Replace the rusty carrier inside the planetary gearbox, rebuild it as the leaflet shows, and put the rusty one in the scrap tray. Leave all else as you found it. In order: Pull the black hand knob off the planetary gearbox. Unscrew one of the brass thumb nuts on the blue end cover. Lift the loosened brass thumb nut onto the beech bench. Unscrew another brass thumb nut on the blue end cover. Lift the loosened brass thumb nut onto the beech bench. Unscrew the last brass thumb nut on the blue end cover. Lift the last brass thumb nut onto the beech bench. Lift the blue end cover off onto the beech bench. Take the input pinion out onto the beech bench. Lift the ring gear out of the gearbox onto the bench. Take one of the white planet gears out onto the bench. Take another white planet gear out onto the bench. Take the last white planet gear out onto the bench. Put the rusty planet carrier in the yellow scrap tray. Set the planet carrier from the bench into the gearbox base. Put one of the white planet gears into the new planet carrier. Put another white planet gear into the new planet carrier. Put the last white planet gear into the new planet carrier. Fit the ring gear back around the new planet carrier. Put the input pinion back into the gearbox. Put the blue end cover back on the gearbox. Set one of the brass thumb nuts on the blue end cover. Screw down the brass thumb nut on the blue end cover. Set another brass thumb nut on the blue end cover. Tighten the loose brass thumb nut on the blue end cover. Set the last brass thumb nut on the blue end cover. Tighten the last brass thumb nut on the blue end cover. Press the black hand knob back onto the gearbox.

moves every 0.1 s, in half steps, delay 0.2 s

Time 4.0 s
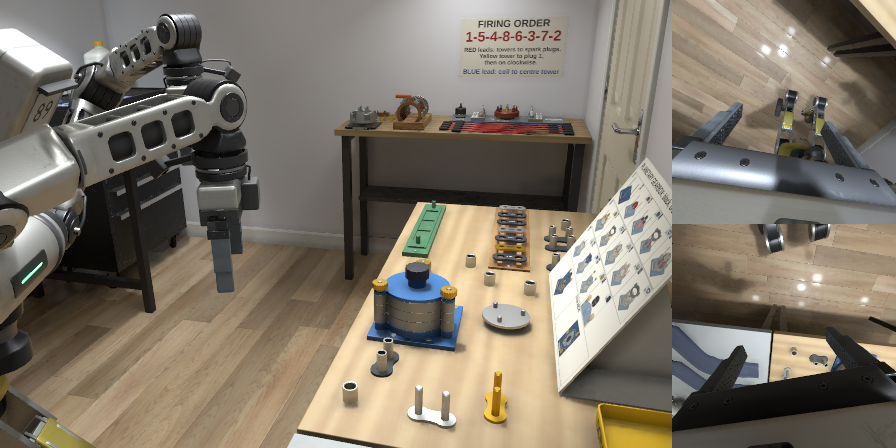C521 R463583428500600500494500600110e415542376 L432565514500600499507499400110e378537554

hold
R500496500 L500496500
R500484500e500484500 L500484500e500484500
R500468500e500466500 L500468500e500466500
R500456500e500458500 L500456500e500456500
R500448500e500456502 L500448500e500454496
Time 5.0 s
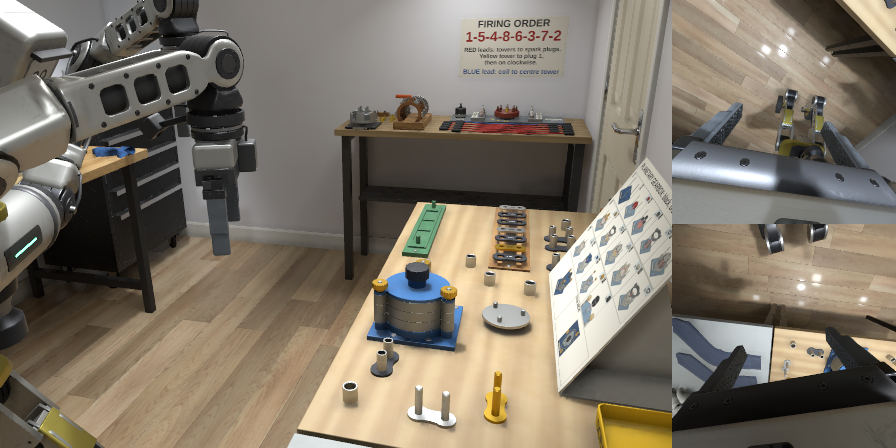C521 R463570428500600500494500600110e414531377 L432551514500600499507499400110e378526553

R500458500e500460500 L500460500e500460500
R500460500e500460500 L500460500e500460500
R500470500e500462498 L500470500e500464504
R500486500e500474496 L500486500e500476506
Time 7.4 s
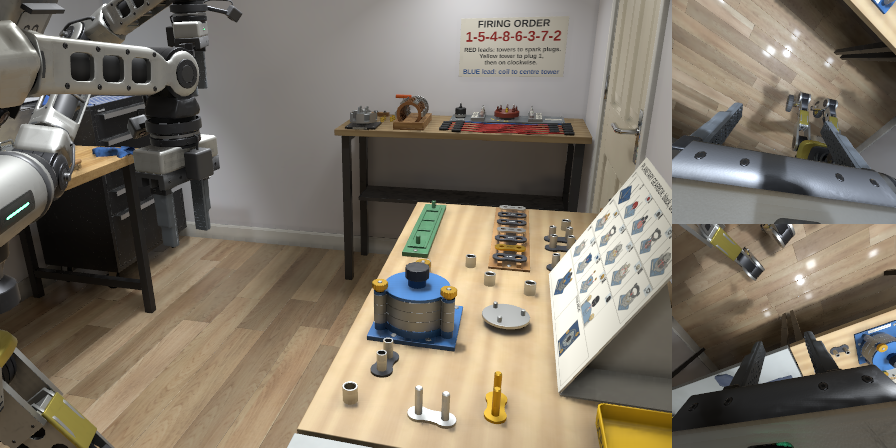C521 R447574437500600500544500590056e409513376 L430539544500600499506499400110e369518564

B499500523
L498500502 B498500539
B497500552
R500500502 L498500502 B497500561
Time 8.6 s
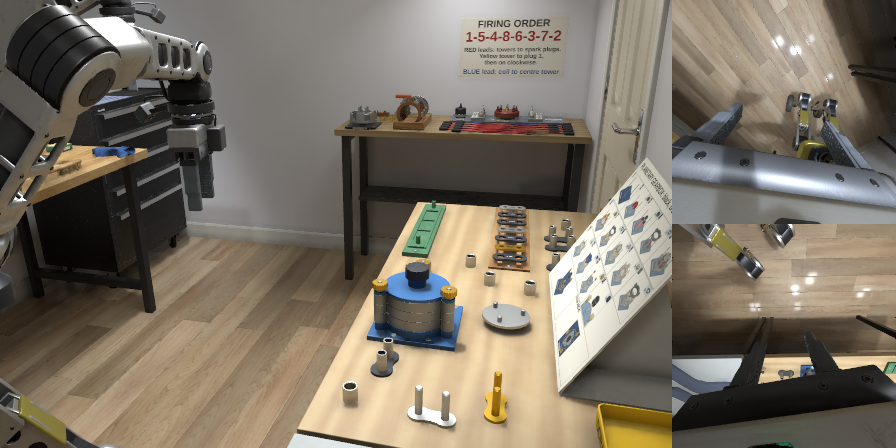C521 R444574474500600500508500600056e432513403 L388539567500600499543499410110e325518562

B515500493
B526500490
B536500487
B546499484
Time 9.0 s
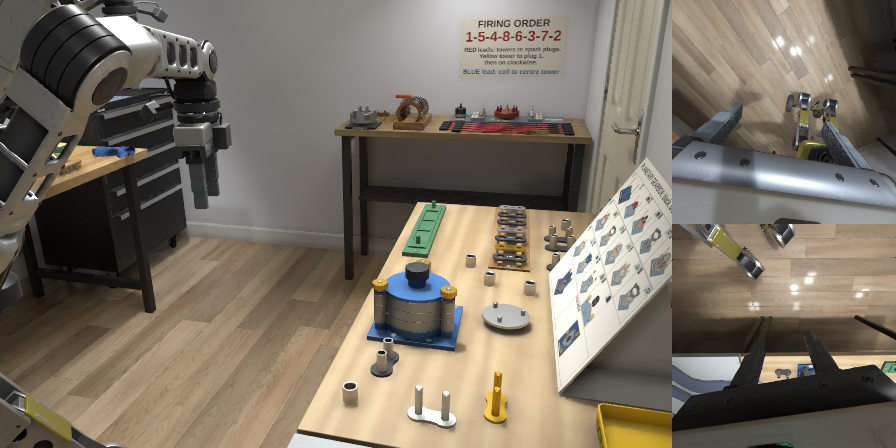C521 R448574476500600500507500600056e435513405 L391539568501600500544499410110e326518563

B553499481
B558499479
R502500501 B562499477
L502500501 B565498476
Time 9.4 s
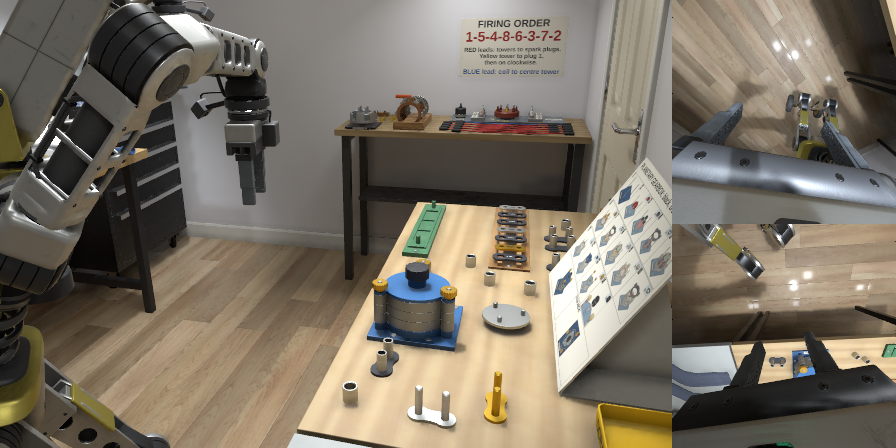C521 R468574480500600500512500599056e450513409 L417539575500600500539499408110e349518572

B566498476
B564499476
B560499477
B555499479
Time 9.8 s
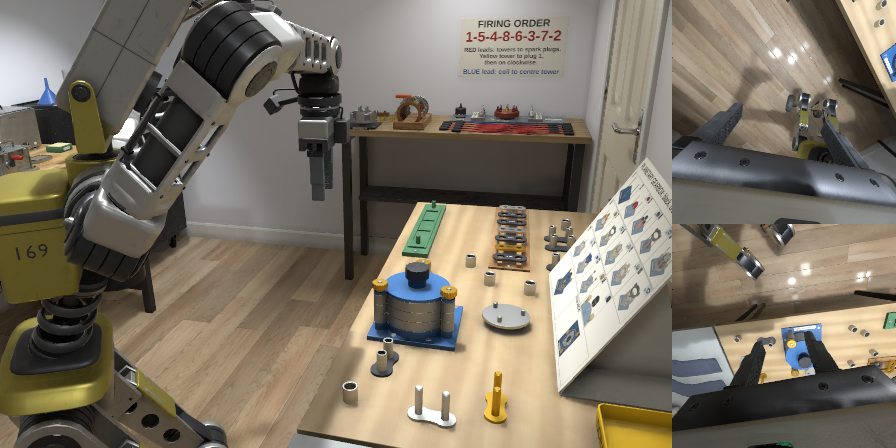C521 R496574483500600500520500598056e472513413 L452539582500600499532499405110e384518583

B549499482
L496500499 B542499485
L496500501 B533499488
B522500492
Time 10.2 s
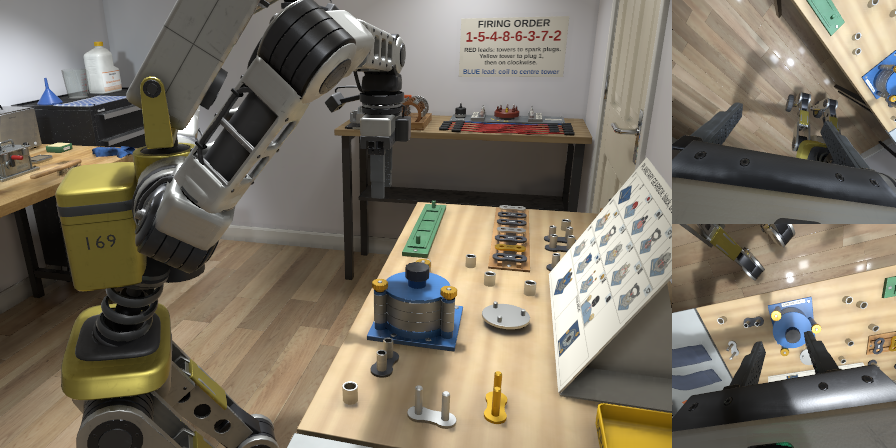C521 R519574484500600500526500597056e492513416 L482539585500600499526499403110e415518591

B511500496
L496498499
hold
hold
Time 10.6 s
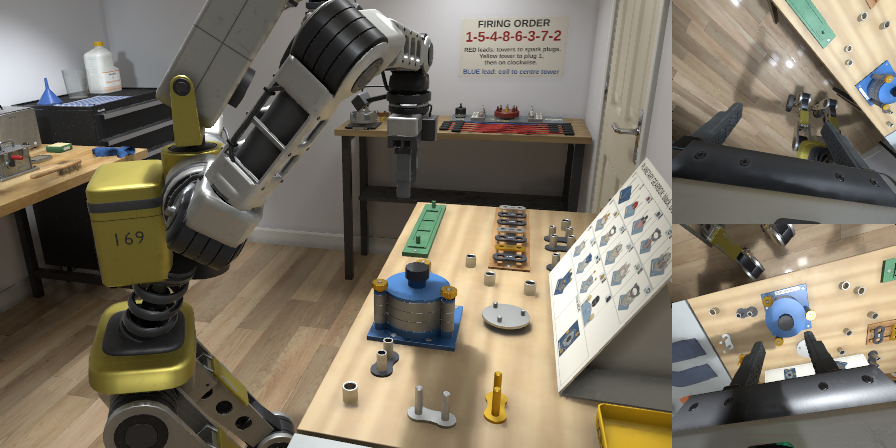C521 R528574484500600500528500596056e501513417 L492539586500600499524499403110e428518594

hold
hold
E492506
E472522
E450538
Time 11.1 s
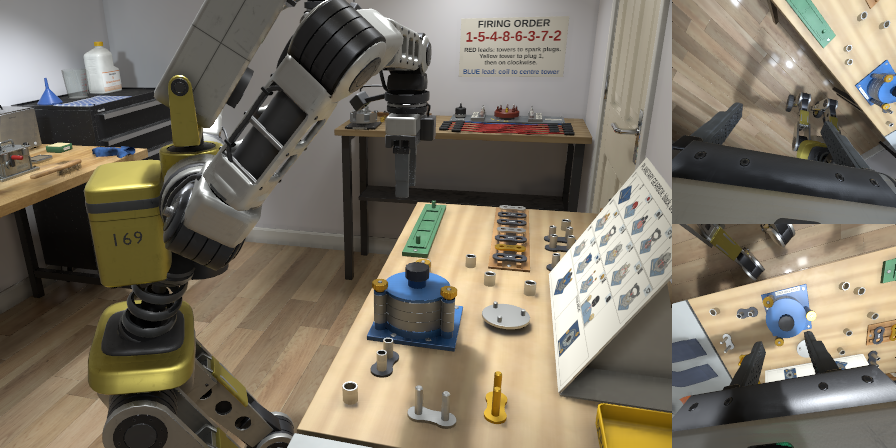C521 R527574484500600500528500596056e501513417 L491539586500600499524499403110e428518594

E443544
E457533
hold
hold
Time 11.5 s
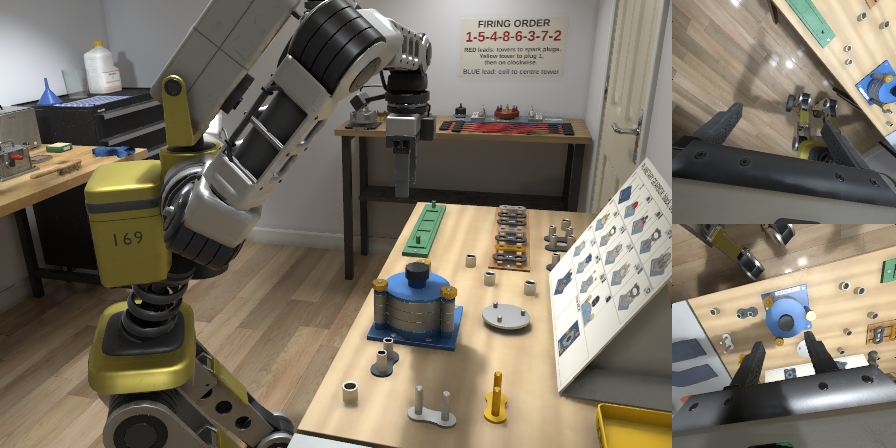C521 R527574484500600500528500596056e501513417 L491539586500600499524499403110e428518594

hold
hold
hold
hold
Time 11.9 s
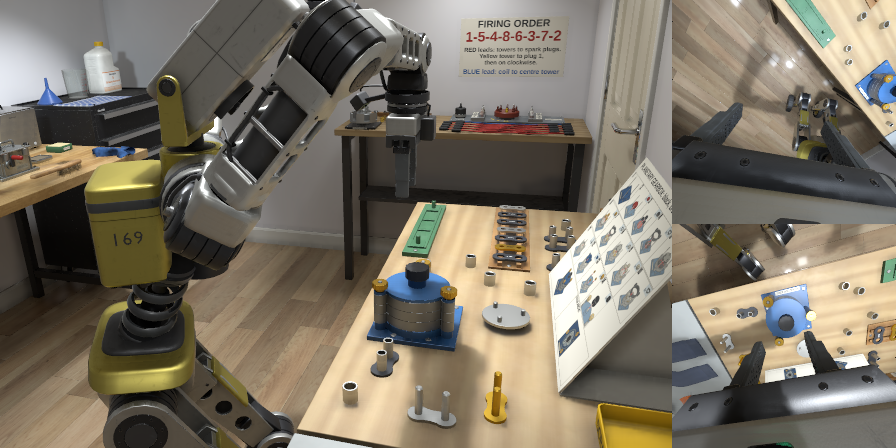C521 R527574484500600500528500596056e501513417 L491539586500600499524499403110e428518594

R504516502
R508534501
R512554501
R514566503
R514568503e521516512
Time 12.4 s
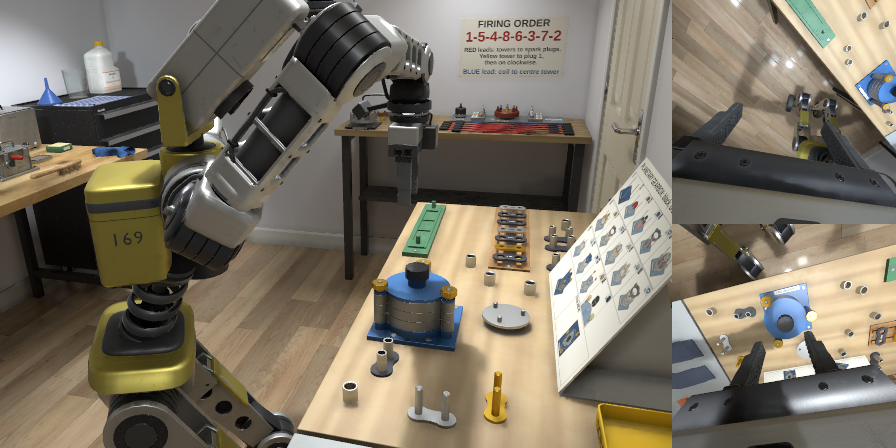C521 R528579484500600500528500596056e502514417 L491539586500600499524499403110e428518594

R512562503e517512513
R508546501
R504532500
R500516500
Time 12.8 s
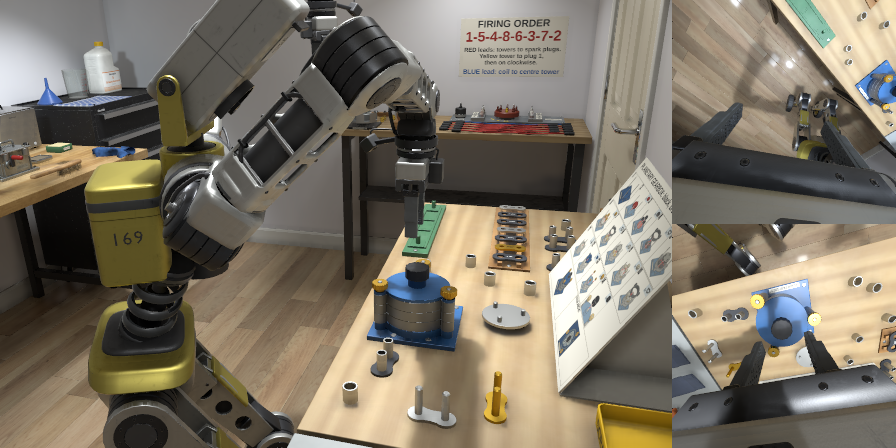C521 R531592484500600500528500596056e507517419 L491539586500600499524499403110e428518594

hold
hold
hold
R502512496
R503526492e514516495
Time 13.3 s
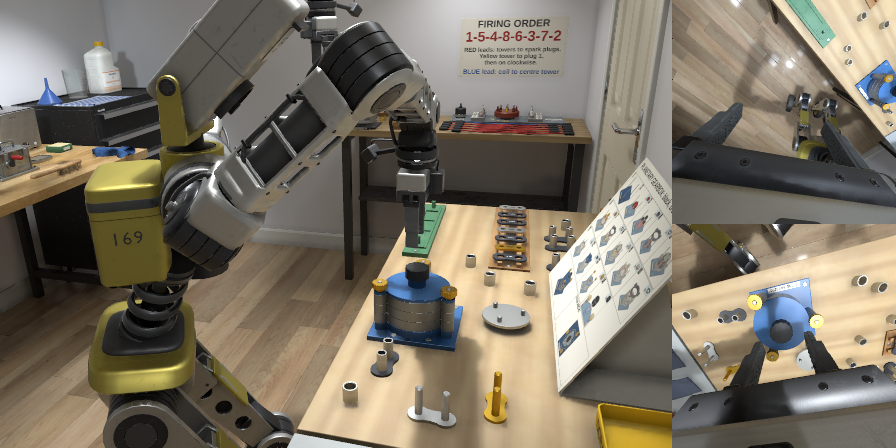C521 R532597484500600500528500596056e508519420 L491539586500600499524499403110e428518594

R505540492e521528492
R503548492e522530494
R502550494e524532496
R502544498e524532498
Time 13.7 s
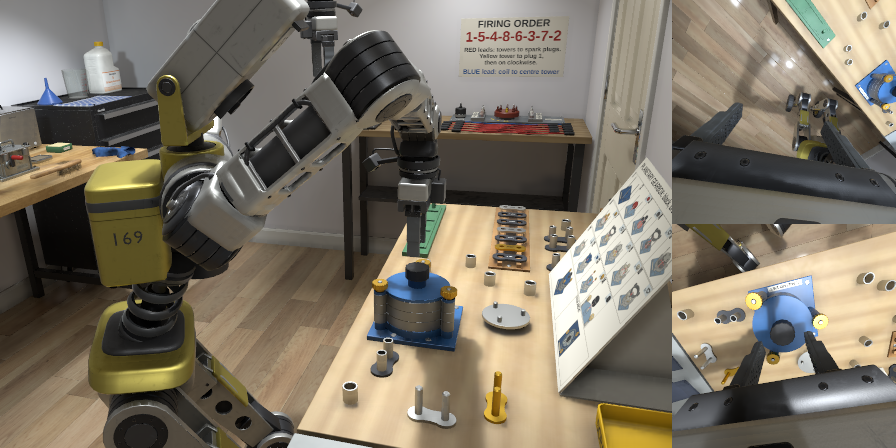C521 R532602483500600500528500596056e511522419 L491539586500600499524499403110e428518594

R500534500e518524501
R500522500
R500510500
hold
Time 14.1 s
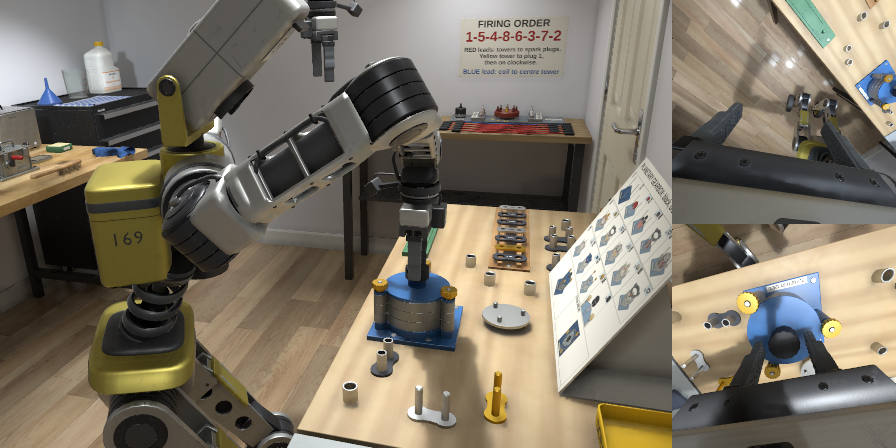C521 R533612482500600500528500596056e516528418 L492539586500600499524499403110e428518594

hold
R500500500498500500460
R500500500498500500460
R500500500500500500460
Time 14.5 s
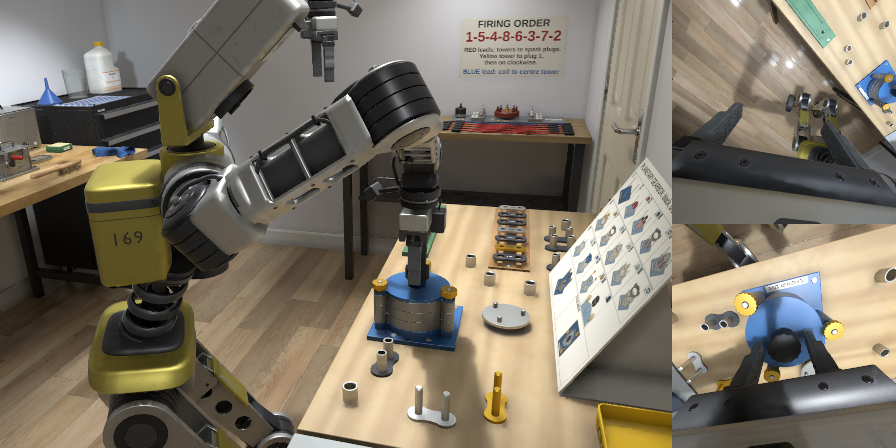C521 R533613482500600500528500596056e516529418 L491539586500600499524499403110e428518594

R500500500500500500490
R500500500500500500490
R500494502500500500490
R500486502
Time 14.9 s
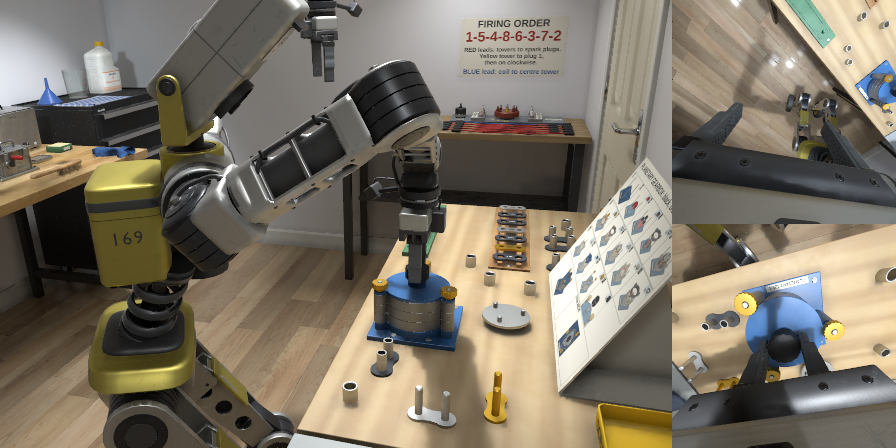C521 R533613482500600499528501596041e516529419 L491539586500600499524499403110e428518594

R500482500
R500476500
R500464500
R500468498500500500500
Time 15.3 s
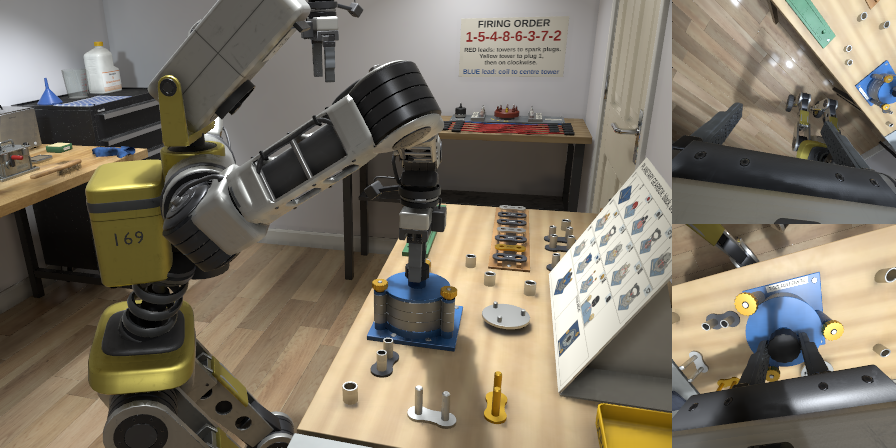C521 R533613482499600499528501596041e516529419 L492539586500600499524499403110e428518594

R504470498
R508466493
R521474482
R536490471500502500500
